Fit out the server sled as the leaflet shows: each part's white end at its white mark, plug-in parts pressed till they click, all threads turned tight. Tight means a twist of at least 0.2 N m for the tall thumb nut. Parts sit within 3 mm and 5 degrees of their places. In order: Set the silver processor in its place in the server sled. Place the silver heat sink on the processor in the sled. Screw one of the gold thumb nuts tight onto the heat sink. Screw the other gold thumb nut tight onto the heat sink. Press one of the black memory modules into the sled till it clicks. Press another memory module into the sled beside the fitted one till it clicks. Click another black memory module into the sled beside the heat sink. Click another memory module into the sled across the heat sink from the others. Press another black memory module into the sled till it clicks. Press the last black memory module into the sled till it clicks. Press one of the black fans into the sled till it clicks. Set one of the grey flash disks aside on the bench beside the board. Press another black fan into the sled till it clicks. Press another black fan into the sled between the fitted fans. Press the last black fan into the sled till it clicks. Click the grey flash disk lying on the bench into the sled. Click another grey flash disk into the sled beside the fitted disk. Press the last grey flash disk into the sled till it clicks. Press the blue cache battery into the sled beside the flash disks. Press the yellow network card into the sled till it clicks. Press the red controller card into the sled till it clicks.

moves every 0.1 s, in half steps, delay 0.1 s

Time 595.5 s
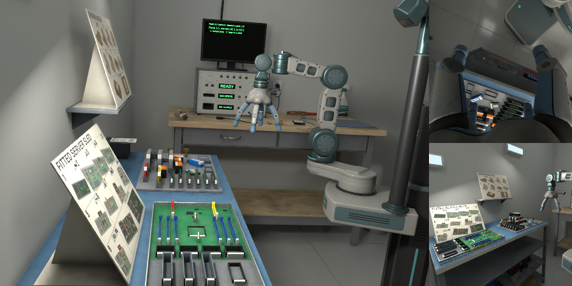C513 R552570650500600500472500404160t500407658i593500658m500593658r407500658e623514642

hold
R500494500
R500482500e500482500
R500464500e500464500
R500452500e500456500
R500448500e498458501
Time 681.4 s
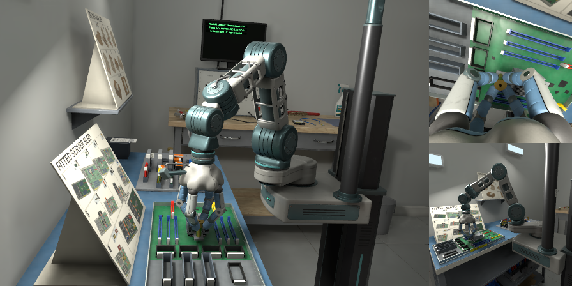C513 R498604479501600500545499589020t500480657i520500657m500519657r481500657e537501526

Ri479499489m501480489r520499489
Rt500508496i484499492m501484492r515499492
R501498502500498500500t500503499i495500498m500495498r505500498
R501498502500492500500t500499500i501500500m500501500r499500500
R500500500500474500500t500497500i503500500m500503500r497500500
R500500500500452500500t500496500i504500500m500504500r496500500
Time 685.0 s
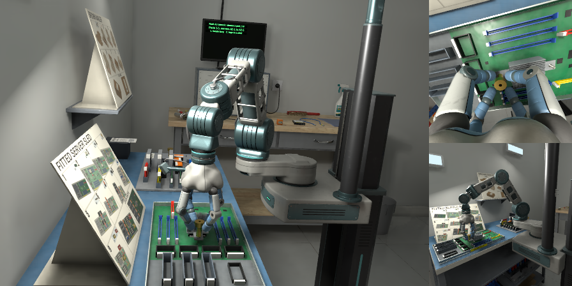C513 R498604479501600501572499569034t500474657i526500657m500527657r473500657e525506537

hold
hold
R501498502500506500500t500504500i496500500m500496500r504500500
R501498502500512500500
R500500500502522499500t500504500i496500500m500496500r504500500
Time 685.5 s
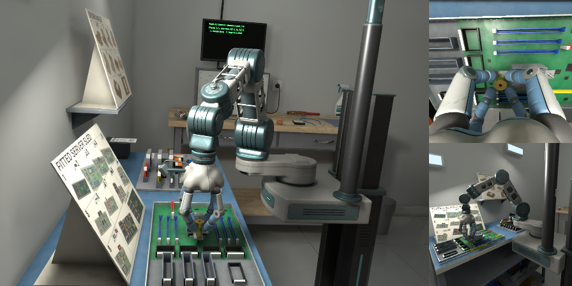C513 R498604479500600500565500576033t500474657i525500657m500526657r474500657e525506537

R500500500502536499500t500504500i496500500m500496500r504500500
R500500500500556500500t500504500i496500500m500496500r504500500
R500500500500576500500t500504500i496500500m500496500r504500500
R501500502500596500500t500499500i501500500m500495500r504500500
R501500502500610500500t500503498i495500498m500495498r505500498
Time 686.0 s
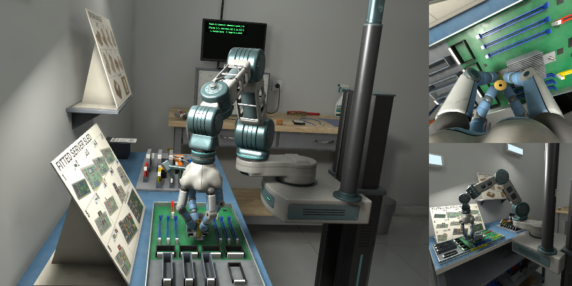C513 R498604479501600500594499534022t500480658i520500658m500520658r479500658e525505537

R500500500500614500500t500509496i487500494m500488494r512500494
R500502500502614499500t500514493i479500489m500481489r519500489
R500500500502614499500t500514493i480500489m500481489r520500489
R501500502502616499500
R501498502501616502500
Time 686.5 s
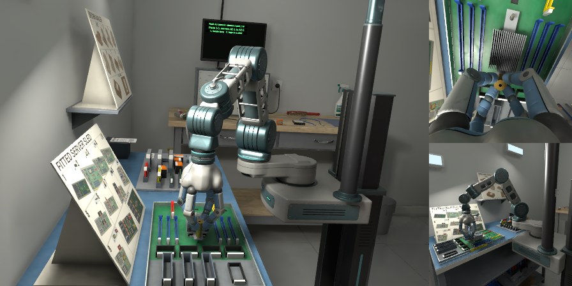C513 R498604479501600500576499435019t500481657i519500657m500518657r481500657e526504535

R501498502502616501500
R501498502502614499500
R501498502500614500500
R501498502500616500500
R501498502502616499500
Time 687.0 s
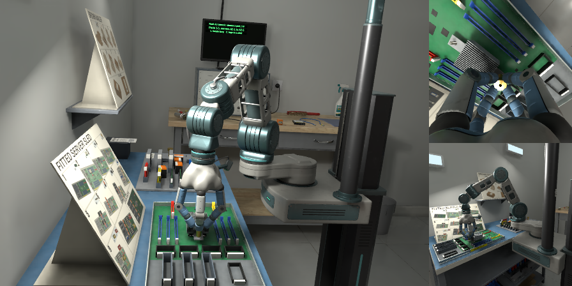C513 R498604479500600500479500402019t500481657i519500657m500519657r481500657e528503533

R501498502502614499500
R501498502500614500500
R501498502500616500500
R501498502502616499500e505498496
R501498502502614499500
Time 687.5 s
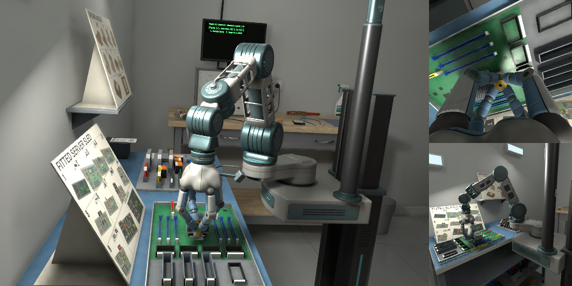C513 R498604479501600500404501471019t500481657i519500657m500518657r481500657e530502531

R501498502501614502500
R501498502501616502500
R501498502500616500500
R501498502500614500500
R501498502502614499500
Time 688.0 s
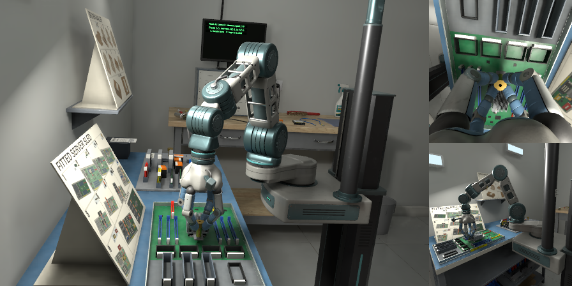C513 R498604479501600500429501570019t500481657i519500657m500518657r481500657e533501529

R500498500502616499500
R500498500500616500500
R501498502501614502500
R500498500502606501500
R500498500502568499500
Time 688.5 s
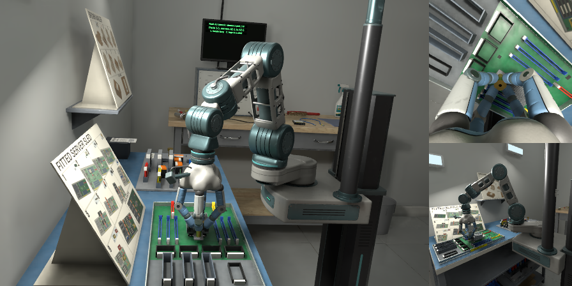C513 R498604479501600500526500597019t500481657i519500657m500518657r481500657e536501526

R500498500500526500500
Ri481499490r519499489
hold
Ri481499490r520499489
Rt500512494i481499489r519499489
R500496500i481499489r519499489
Ri481499489r519499489
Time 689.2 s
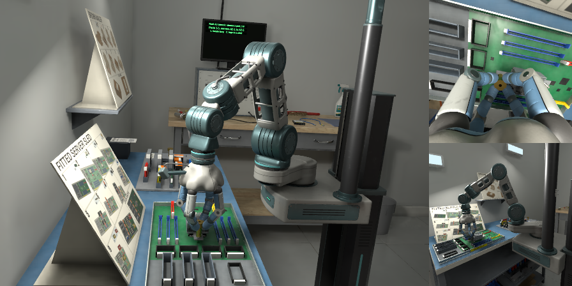C513 R498604479501600501545499589019t500481657i519500657m500518657r481500657e537501526

Ri481499490r520499489
Ri481499490r520499489
Ri481499490r520499489
Ri481498489r520498489
Rt500506497i490499495m500490495r510499495
R500496500500496500500t500499500i500500501m500499500r499500500
R500496500500484500500t500498500i502500500m500502500r498500500
R500496500500464500500t500496500i504500500m500504500r496500500
R500498500500438500500t500495500i505500499m500506499r495500500
R501500502500412500500i505500499m500506499r495500500
R501502502499394498500i504500500m500504500
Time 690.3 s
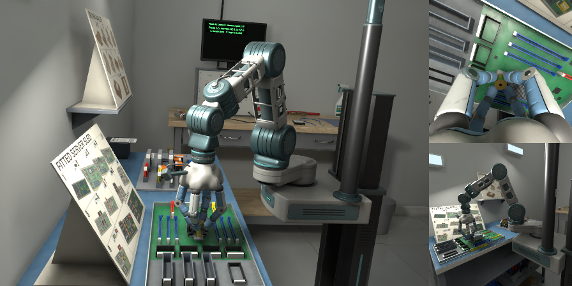C513 R498604479500600501511499599030t500475657i524500657m500524657r476500657e536501527

R501500502498388499500
R500500500498388499500
R501500502500388500500t500499501
R500500500500388500500
R500500500499388498500
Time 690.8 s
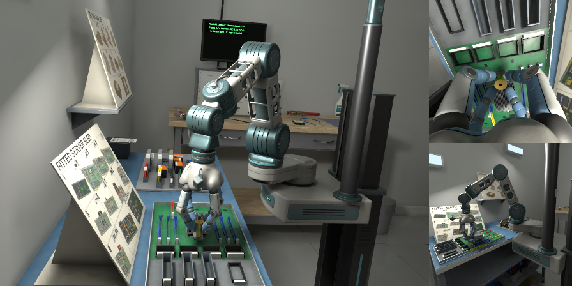C513 R498604479500600500427500569034t500474657i526500657m500527657r474500657e533501529

R500500500499388498500
R500500500500388500500
R500500500498388501500
R501500502498390499500
R499500502499390498500
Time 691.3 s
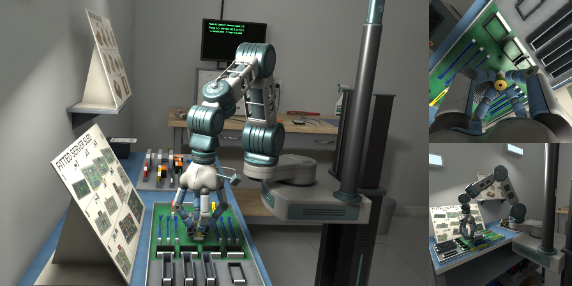C513 R498604479500600500407500462035t500473658i527500657m500527657r474500657e530502532

R500500500500388500500
R499500498500388500500
R500498500500388500500
R500500500500388500500
R500500500499388498500
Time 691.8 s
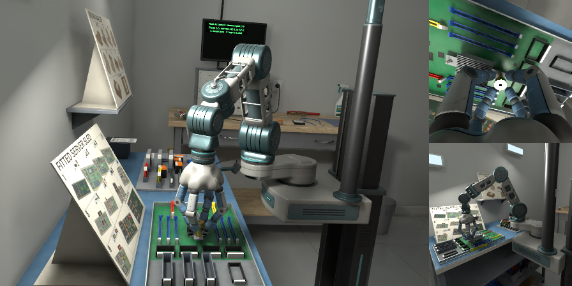C513 R498604479500600500486501401035t500473658i527500657m500527657r474500657e528503534

R500500500499388498500
R501500502498388501500
R501500502498388501500
R500500500500388500500
R498500501500388500500
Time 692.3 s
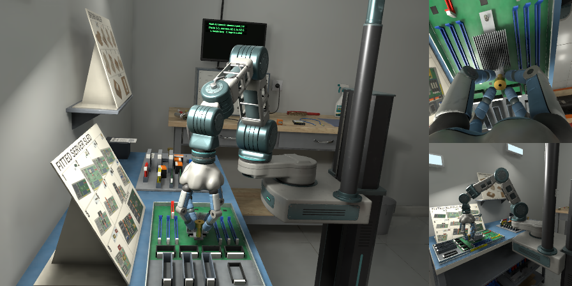C513 R498604479501600500578500438035t500473658i527500657m500527657r474500657e526504535

R500500500500388500500
R500498500498388499500
R500500500498388499500
R500500500500388500500
R502500499500388500500
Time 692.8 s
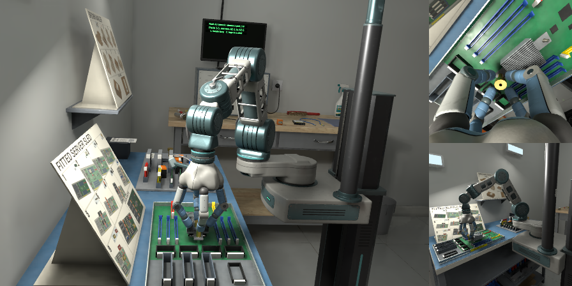C513 R498604479501600500593499536035t500473658i527500657m500527657r474500657e525505537

R502500499500414500500
R499500502500458500500
hold
hold
R500500500498500501500
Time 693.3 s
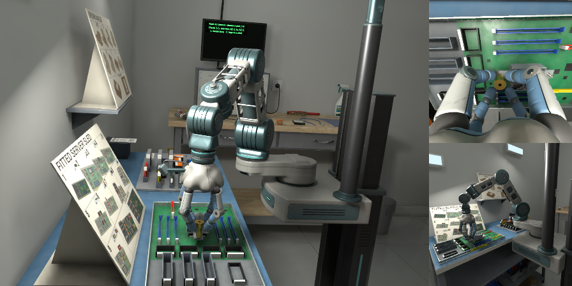C513 R498604479501600501564499577035t500473658i527500657m500527657r474500657e525506537

hold
R500500500500502500500t500506499i496500500m500496500r504500500
R500500500500508500500
R500500500500516500500t500506499m500496500r504500500
R500498500500528500500t500504500i496500500m500496500r504500500
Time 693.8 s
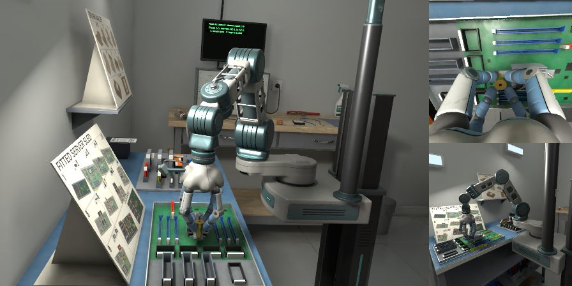C513 R498604479500600500567500574026t500478657i524500657m500524657r477500657e525506537

R500500500502546499500t500499500i496500500m500496500r504500500
R501500502502566499500m500496500r504500500
R501500502500586500500i501500500m500501500r502500500
R500500500500604500500t500506498i493500497m500494497r507500497
R500500500500612500500t500512495i486500493m500486493r515500492
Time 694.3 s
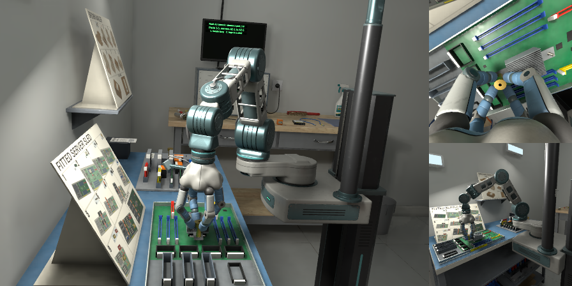C513 R498604479501600500594499534024t500478657i521500657m500520657r479500658e525505536

R500500500502614501500t500515493i479500489m500480489r521500488
R500498500502616501500m500481490
R500498500500616500500t500513494i481500490
R501498502500616500500e501498502
R501498502500614500500
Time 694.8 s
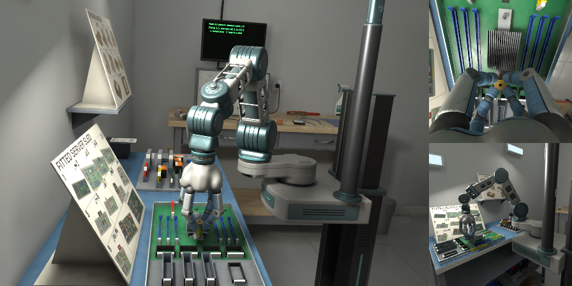C513 R498604479501600500568500427019t500481656i519500656m500519656r481500657e526504535

R501498502502614499500
R500498500502616499500
R501498502502616499500
R501498502501614502500
R501498502501614502500
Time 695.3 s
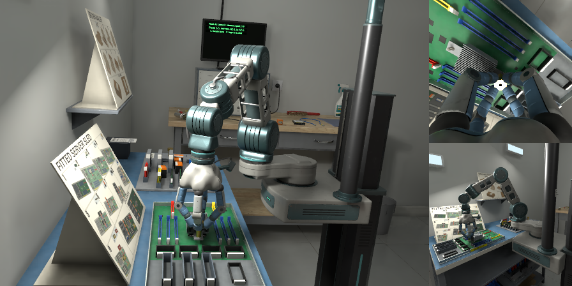C513 R498604479501600500469501405019t500481656i519500656m500519656r481500657e528503533

R501498502500616500500
R501498502500616500500
R501498502500614500500
R500496500502614499500
R500496500502616499500
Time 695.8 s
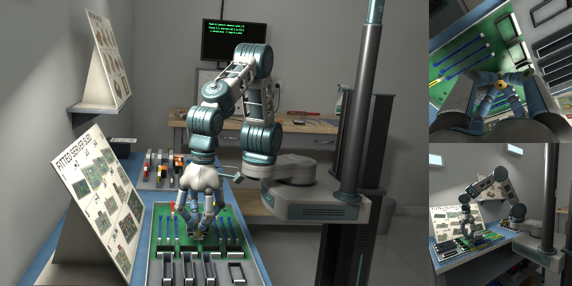C513 R498604479501600500402501481019t500481656i519500656m500519656r481500657e530502531

R502498499501616502500
R502498501501614502500
R500496500500614500500
R500496500500616500500
R500496500501616502500
